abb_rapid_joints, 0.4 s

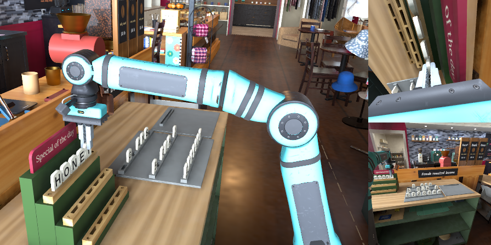R joints -26 12 73 -1 93 92, 713 310 190, 2 -1 -100, 91 40 1, 7. Base. Camera -20 912 624, 52 -77 -36, -82 -57 5
MoveAbsJ [-25.7,12.4,73.3,-0.9,93.4,91.8], vmax, fine, tool0;
g_MoveTo 6.7;
Set_base [0.0,0.0,0.0];

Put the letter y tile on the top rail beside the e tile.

MoveAbsJ [-25.7,12.3,73.7,-0.9,93.1,91.8], vmax, fine, tool0;
g_MoveTo 0.0;
